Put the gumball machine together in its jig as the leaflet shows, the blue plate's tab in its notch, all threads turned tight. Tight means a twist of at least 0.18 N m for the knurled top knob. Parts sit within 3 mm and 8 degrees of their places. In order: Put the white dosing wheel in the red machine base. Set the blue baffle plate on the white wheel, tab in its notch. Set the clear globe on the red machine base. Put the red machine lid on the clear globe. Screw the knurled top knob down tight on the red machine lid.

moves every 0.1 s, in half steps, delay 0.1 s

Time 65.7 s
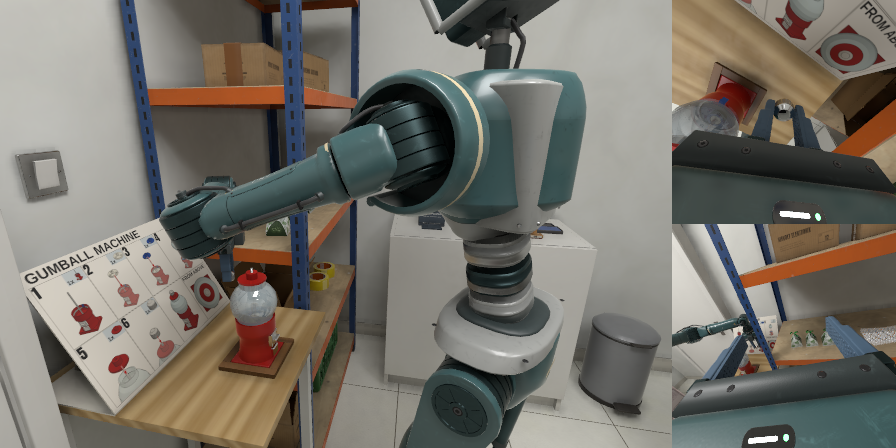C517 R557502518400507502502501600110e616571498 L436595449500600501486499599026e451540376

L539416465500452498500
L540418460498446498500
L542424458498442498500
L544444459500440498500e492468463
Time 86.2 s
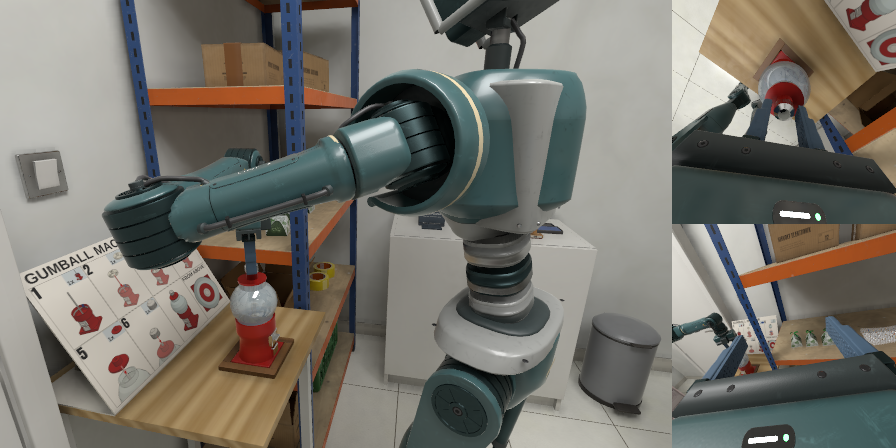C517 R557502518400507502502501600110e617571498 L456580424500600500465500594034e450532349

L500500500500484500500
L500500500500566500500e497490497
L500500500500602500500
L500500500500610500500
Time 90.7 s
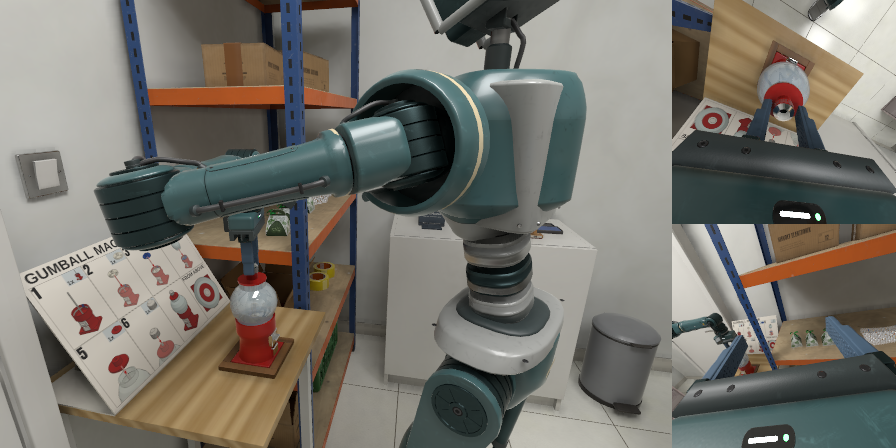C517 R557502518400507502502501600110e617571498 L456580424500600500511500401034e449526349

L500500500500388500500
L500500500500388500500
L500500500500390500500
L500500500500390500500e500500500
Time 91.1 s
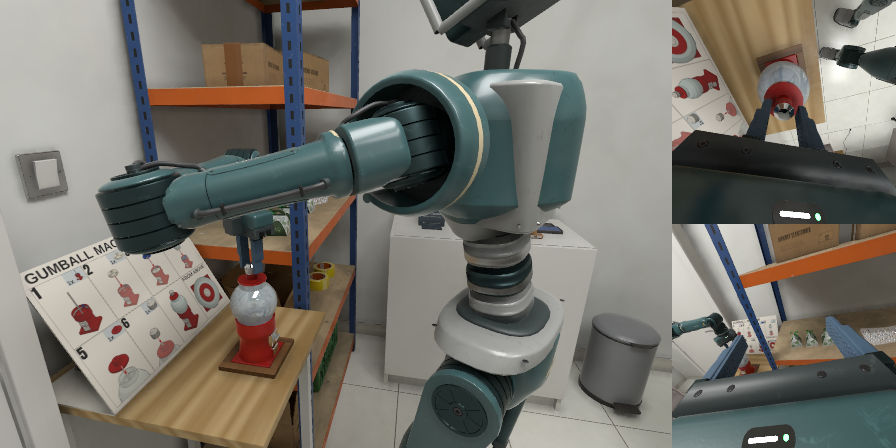C517 R557502518400507502502501600110e617571498 L456580424500600500582500442034e449527349

L500500500500390500500
L500500500500390500500
L500500500500390500500
L500500500500388500500
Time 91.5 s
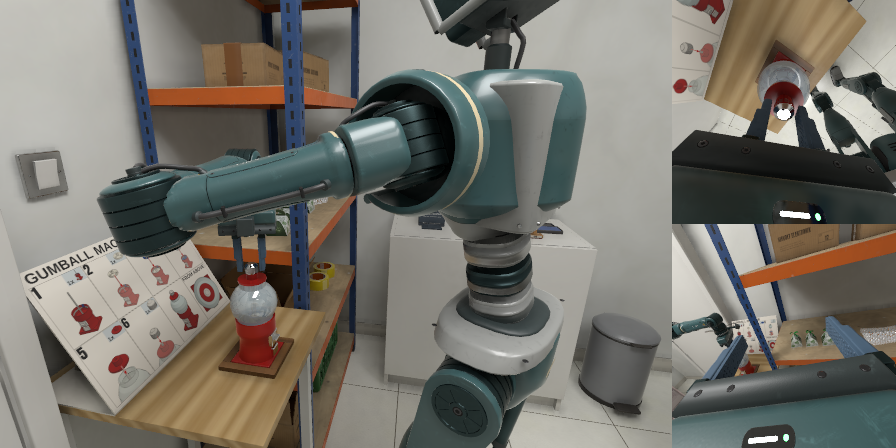C517 R557502518400507502502501600110e617571498 L456580424500600500598500522034e449528349

L500500500502390500500
L500500500502392500500
L500500500500390498500
L500500500500390500500
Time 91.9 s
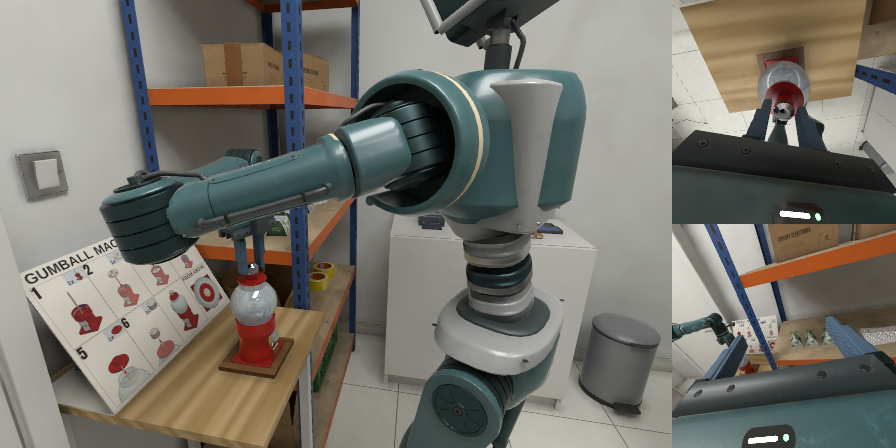C517 R557502518400507502502501600110e617571498 L457580424500600500548500588034e450530348

L500500500500390500500e500502502
L500500500500392500500
L500500500500390498500
L500500500500406498466
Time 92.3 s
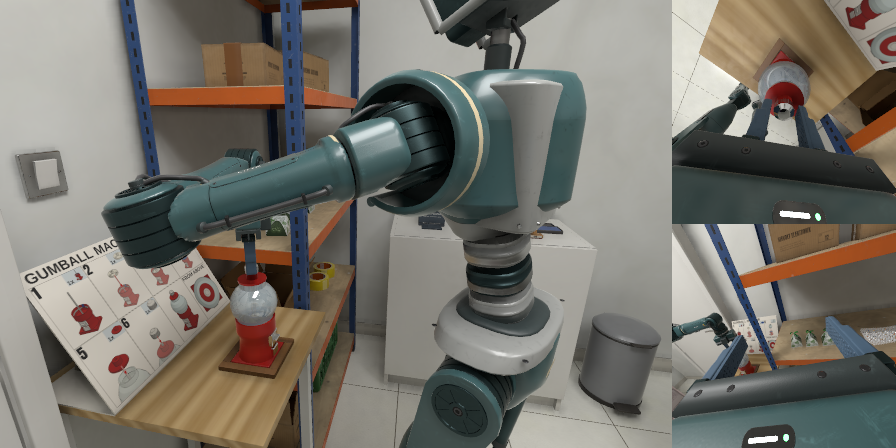C517 R557502518400507502502501600110e617571498 L456580424499600500466500594034e450531349

L500500500500484500500
L500500500500566500500
L500500500500604500500
L500500500500610500500
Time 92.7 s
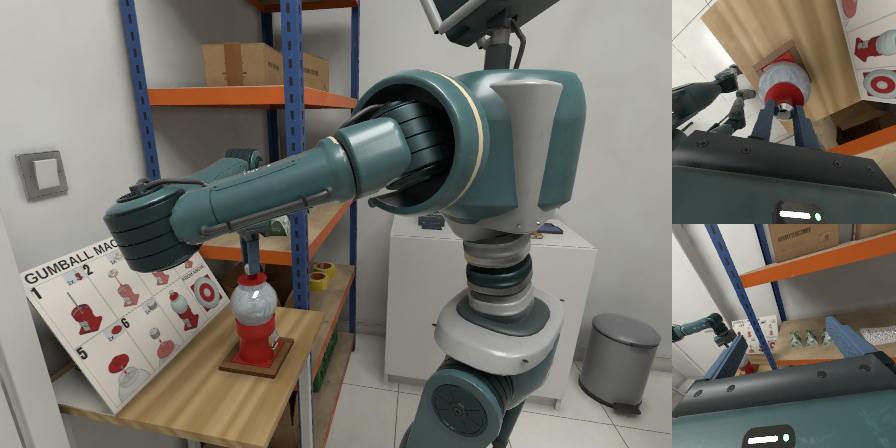C517 R557502518400507502502501600110e617571498 L456580424500600500453500588026e450532349

L500500500500610502500
L500500500500610502500e496484501
L500500500500610500500
L500500500500610500500
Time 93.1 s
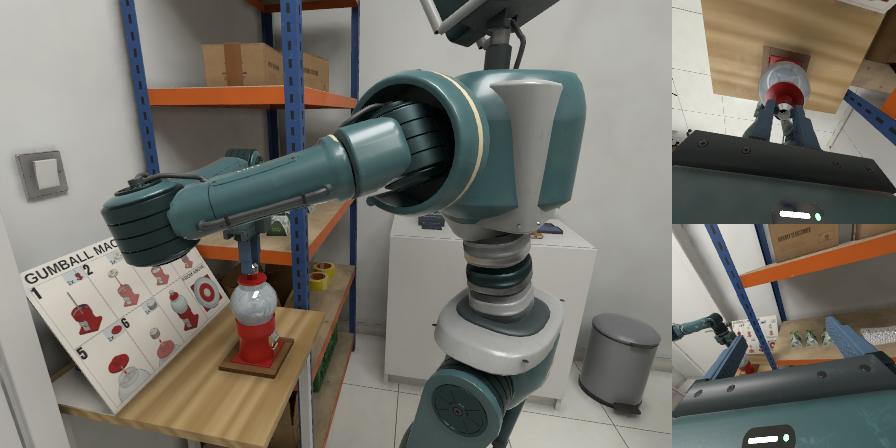C517 R557502518400507502502501600110e617571498 L456580424500600500535500594026e449530349

L500500500500608500500
L500500500500610502500
L500500500500610502500
L500500500500610500500
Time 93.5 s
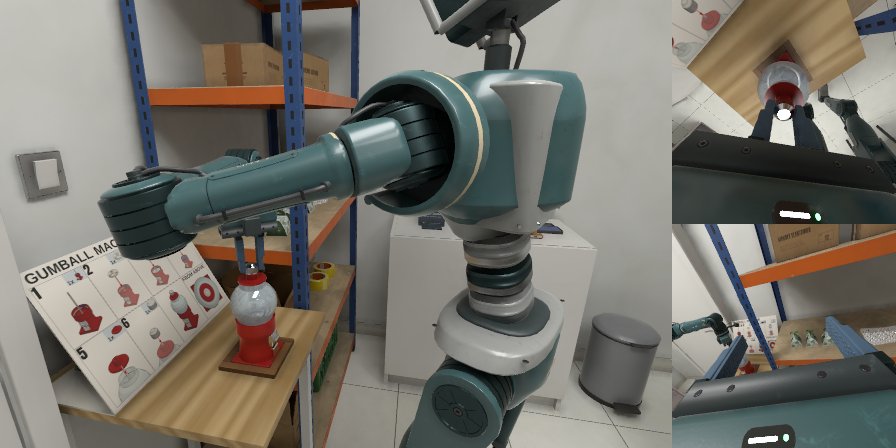C517 R557502518400507502502501600110e617571498 L456580424500600500593500536026e449529349

L500500500498610500500
L500500500500610502500
L500500500500610502500
L500500500500608502500e498488500
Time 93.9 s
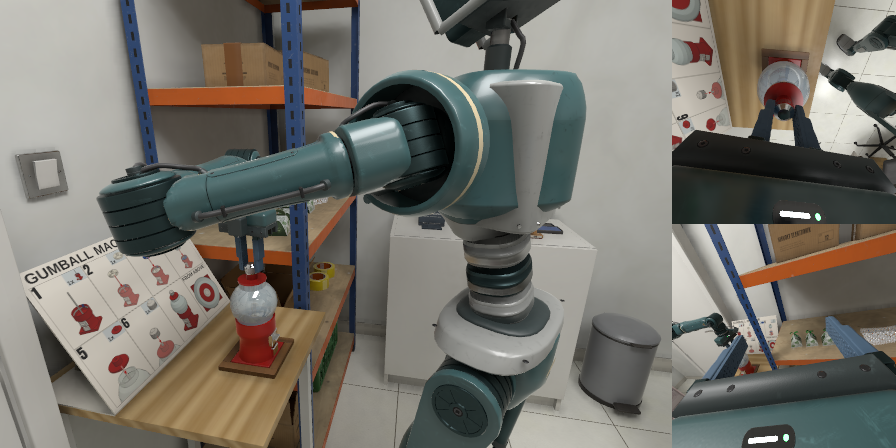C517 R557502518400507502502501600110e617571498 L456580424500600500589500454026e449528349

L500500500500610502500
L500500500500612500500
L500500500500610500500
L500500500500612500500
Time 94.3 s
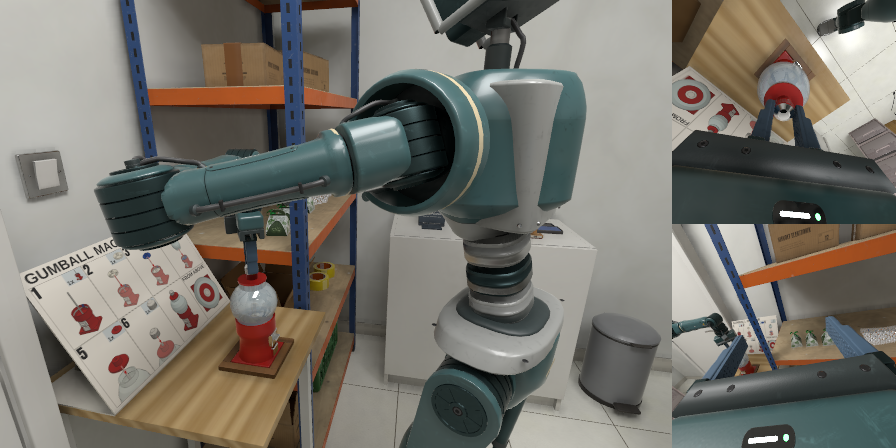C517 R557502518400507502502501600110e617571498 L456580424500600500526500403026e449526349

L500498500500612502500
L500500500500610502500
L500500502500612500500
L500500502500604500500
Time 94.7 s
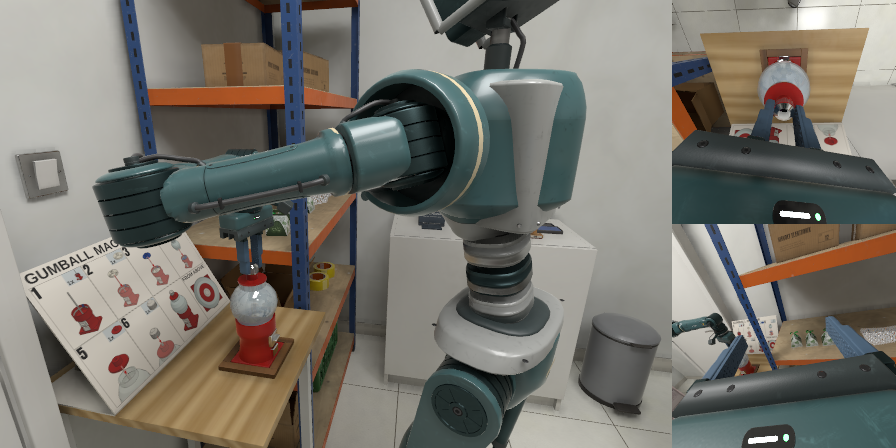C517 R557502518400507502502501600110e617571498 L456580423500600500445500416027e448525348

L500500502500566500500e498490498
hold
hold
L500500500500502500500
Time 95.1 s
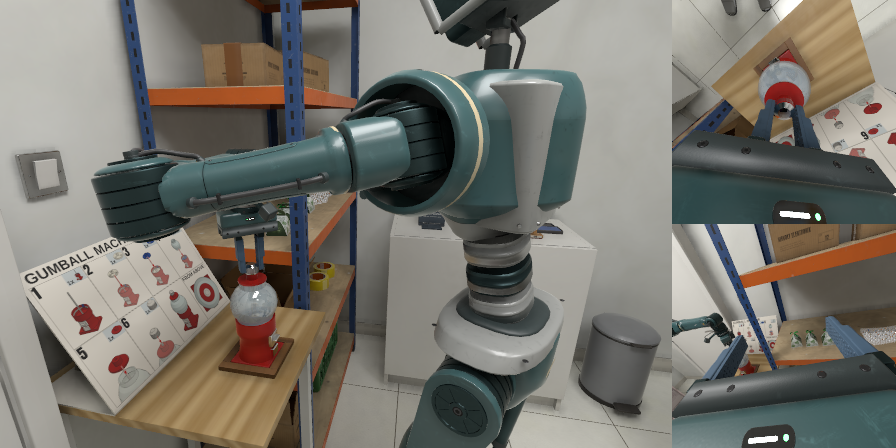C517 R557502518400507502502501600110e617571498 L456580424500600500412500452026e448524349

hold
hold
L500500500500500500524
hold
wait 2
